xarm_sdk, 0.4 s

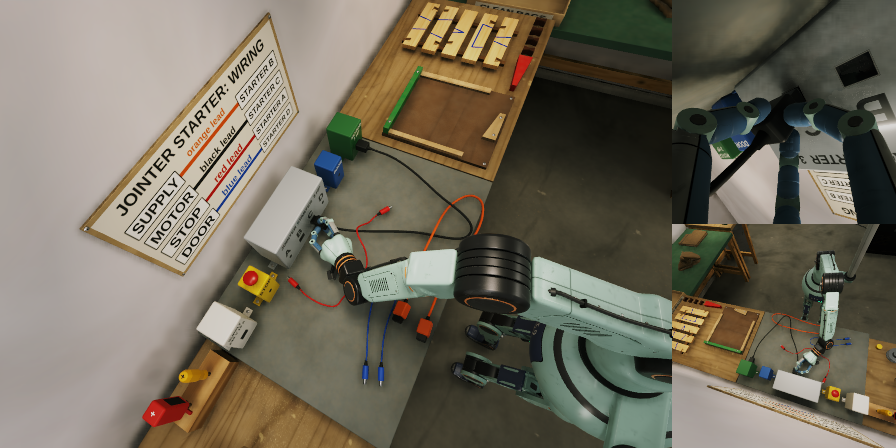R 719 13 60, 81 -49 -33, 49 26 83, 17, tips 0 -21 146, 10 3 142, -13 14 146. Base. Camera 415 275 908, 29 -31 -91, -87 -48 -11
arm.set_servo_cartesian([719.4, 12.5, 60.4, 111.7, 26.6, 69.0])
arm.set_gripper_position(103)
arm.move_thumb(0.0, -20.8, 146.0)
arm.move_index(10.1, 2.9, 142.1)
arm.move_middle(-12.8, 13.5, 145.7)
base.move(0.0, 0.0, 0.0)

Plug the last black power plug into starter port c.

arm.set_servo_cartesian([726.8, 9.2, 50.3, 112.8, 24.0, 69.4])
arm.set_gripper_position(21)
arm.move_thumb(-2.0, -4.6, 138.1)
arm.move_index(6.6, 1.0, 140.9)
arm.move_middle(3.4, -4.6, 133.4)
base.move(-0.1, 0.0, 0.0)
